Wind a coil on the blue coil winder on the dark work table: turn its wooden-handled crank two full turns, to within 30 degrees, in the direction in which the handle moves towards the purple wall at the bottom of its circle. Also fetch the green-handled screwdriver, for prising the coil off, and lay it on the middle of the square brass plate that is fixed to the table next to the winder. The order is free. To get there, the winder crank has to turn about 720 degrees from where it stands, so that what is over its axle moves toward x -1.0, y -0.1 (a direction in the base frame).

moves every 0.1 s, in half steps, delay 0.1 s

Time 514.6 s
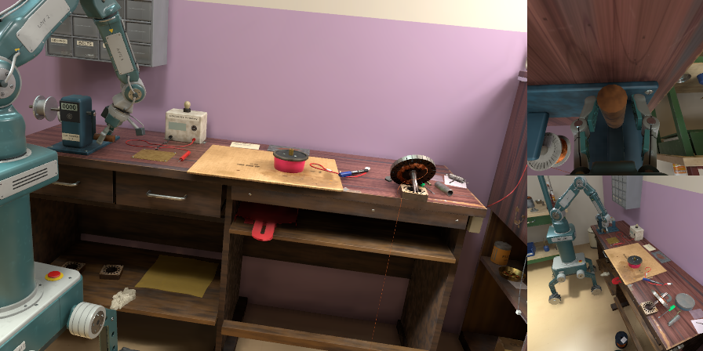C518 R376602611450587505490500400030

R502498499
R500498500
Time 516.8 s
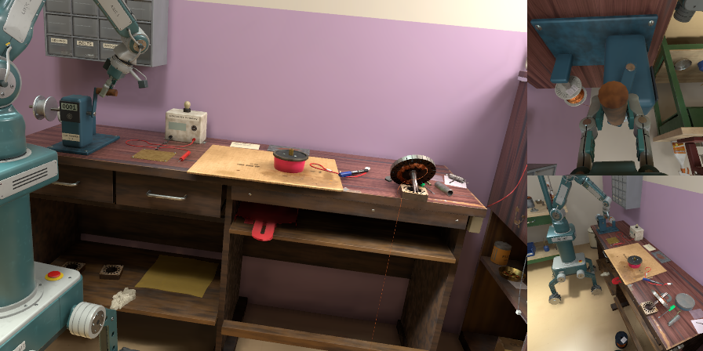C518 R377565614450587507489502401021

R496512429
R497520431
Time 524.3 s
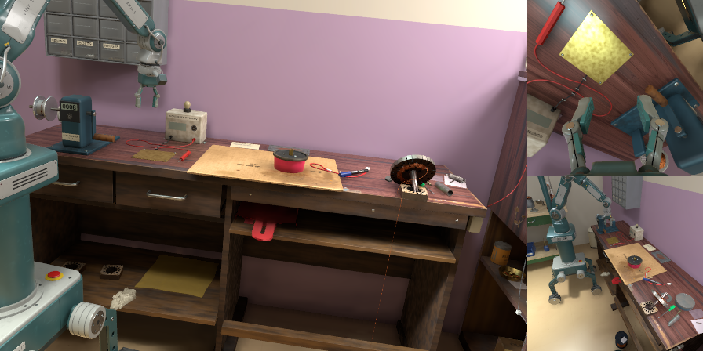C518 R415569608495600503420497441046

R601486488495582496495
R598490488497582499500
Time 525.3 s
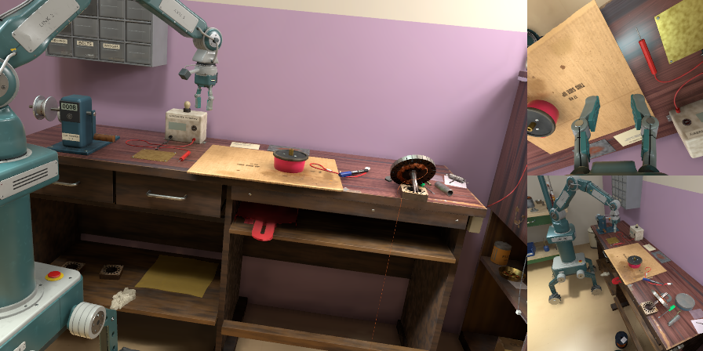C518 R458566603499600499416500554033

hold
hold
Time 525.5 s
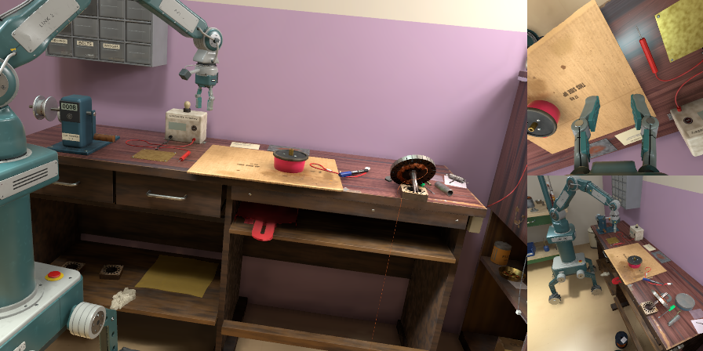C518 R458566603500600500416500555033

hold
R497496499
R496496500
hold
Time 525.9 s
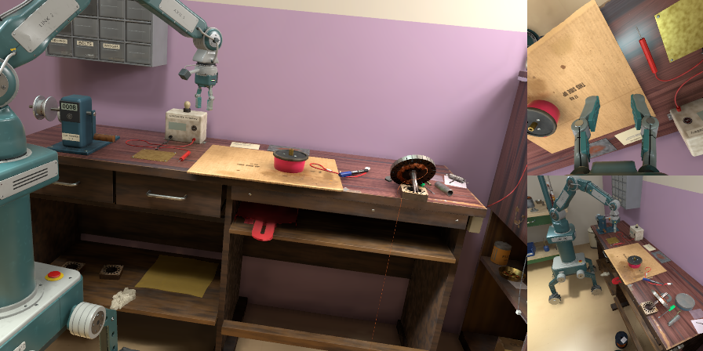C518 R458566603500600500416500554033

hold
hold
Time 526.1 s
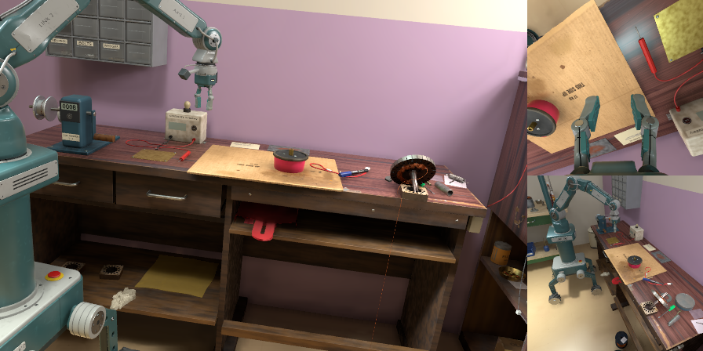C518 R458566603500600500416500554033

B499499501
B497495504
B495490509
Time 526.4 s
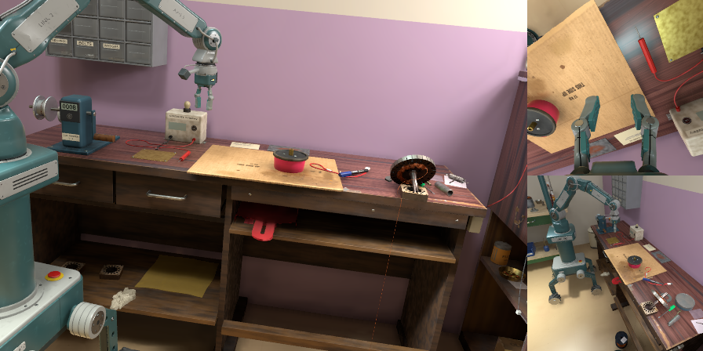C518 R457566603500600500416500554033

B492485513
B489480518
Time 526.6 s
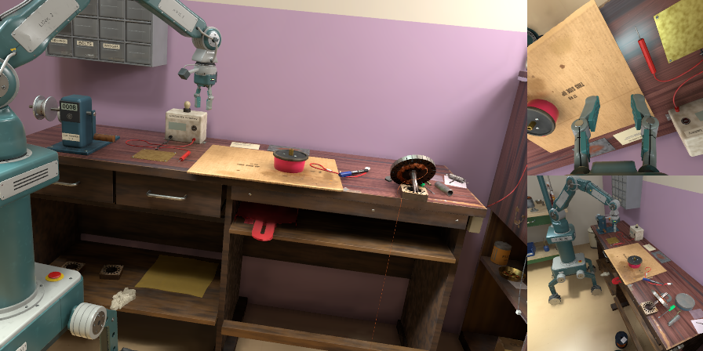C518 R457565603500600500415500553033

B486475522
B483470526
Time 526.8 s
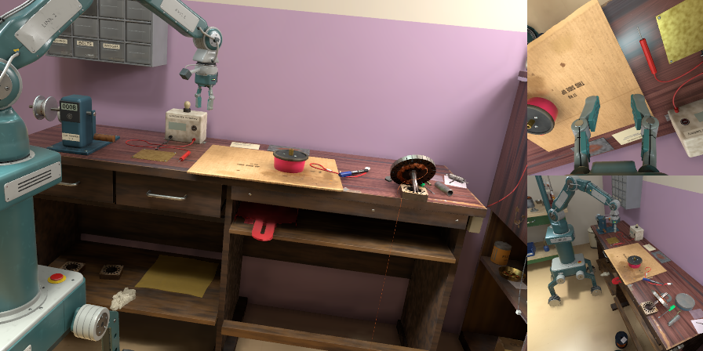C518 R458565603500600500414500551033

B481465531
B479461535
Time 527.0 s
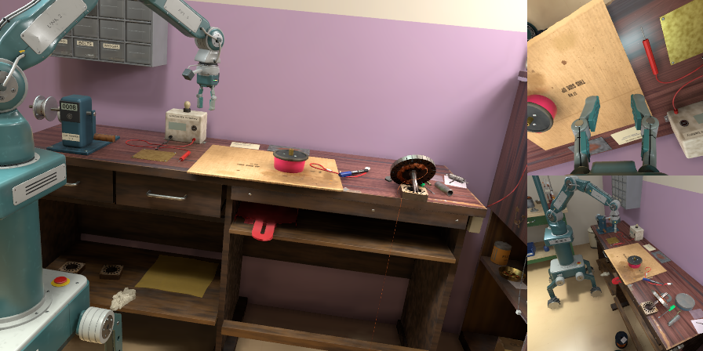C518 R460565602500600500412500548033

B478457538
B476454541
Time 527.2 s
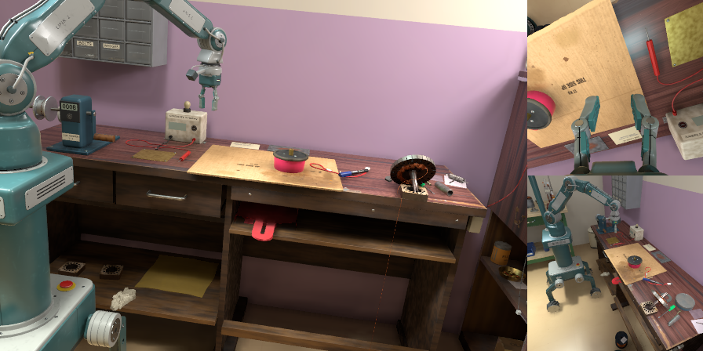C518 R462565602500600500410500543033

B474450544
B472447547
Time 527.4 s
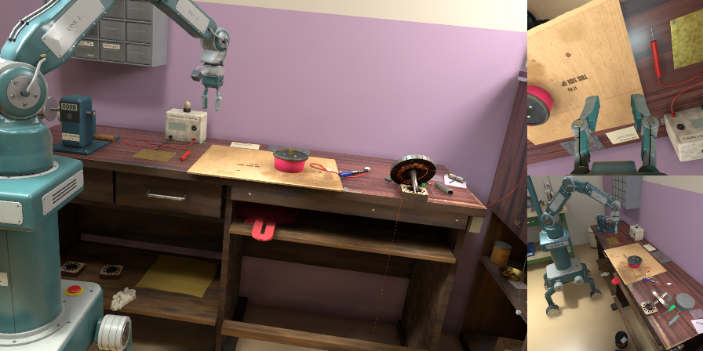C518 R464565602500600500407500537033

B471444550
B470441552
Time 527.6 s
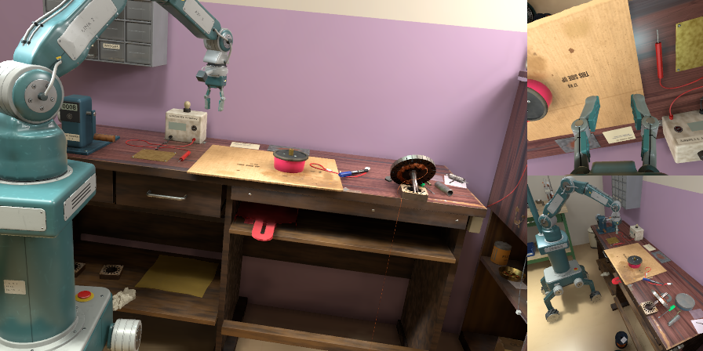C518 R467565601500600500405500530033

B469439553
B468437555
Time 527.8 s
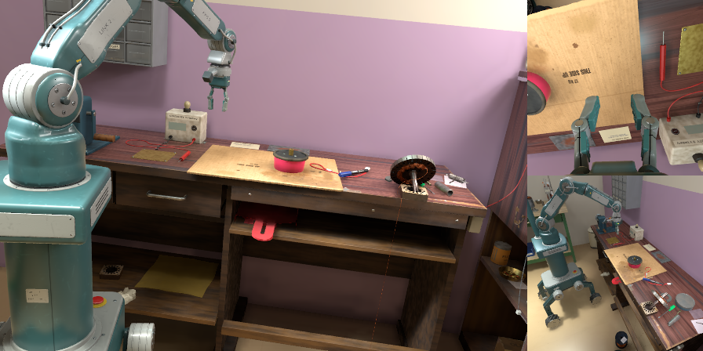C518 R469565601500600500403500523033

B467436556
B467436557
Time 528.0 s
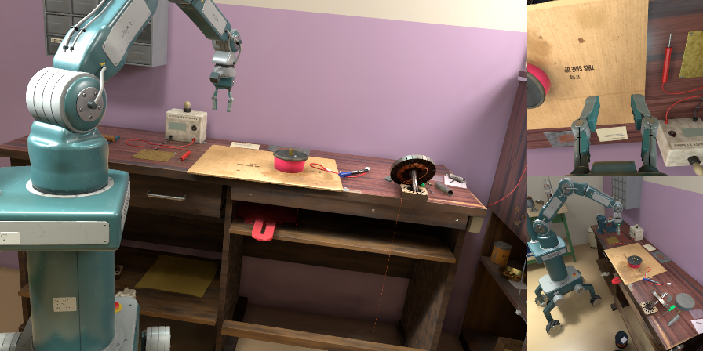C518 R473565602500600500401500514033

B467435557
B468435557
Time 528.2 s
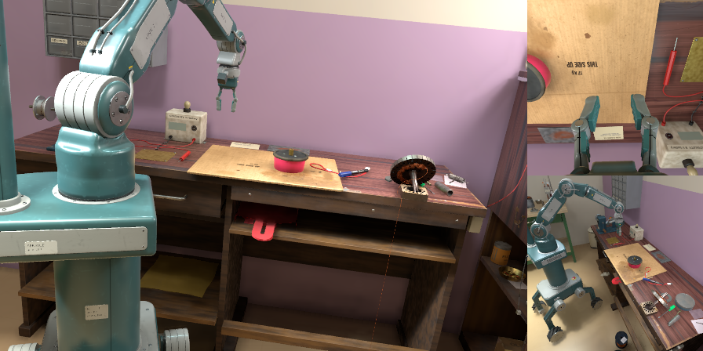C518 R476565602500600500400500506033

B468436557
B468437556
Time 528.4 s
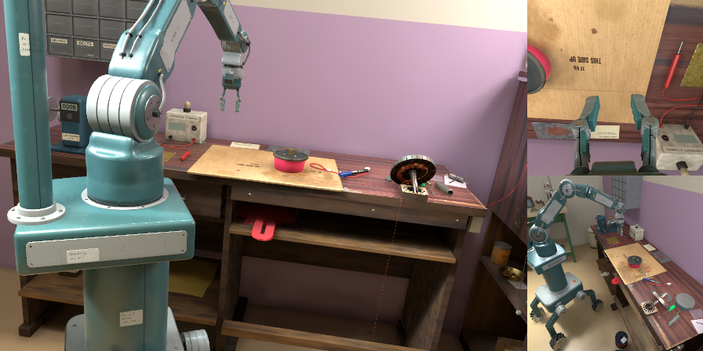C518 R479565603500600500400500497033

B468438554
B469440553
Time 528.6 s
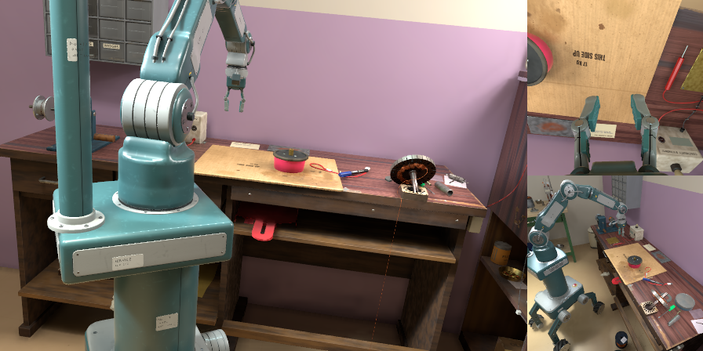C518 R482566604500600500401500488033

B470442551
B472445549
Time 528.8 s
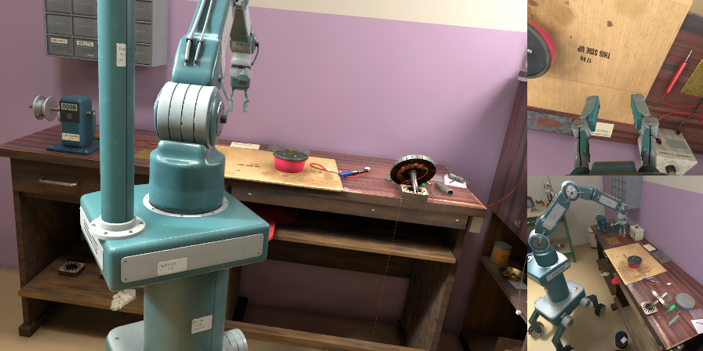C518 R485566605500600500402500480033

B473448546
B474451543
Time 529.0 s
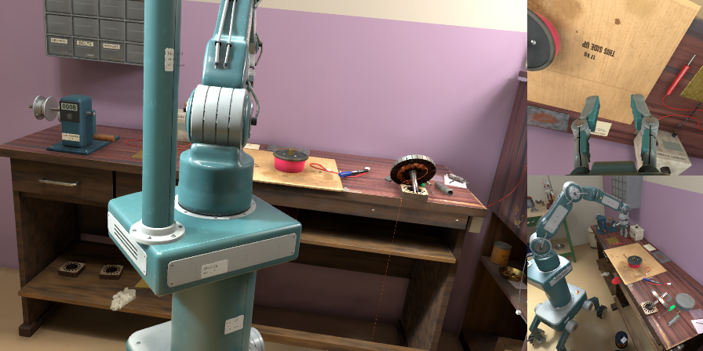C518 R488566607500600500404500473033

B476454540
B478458537
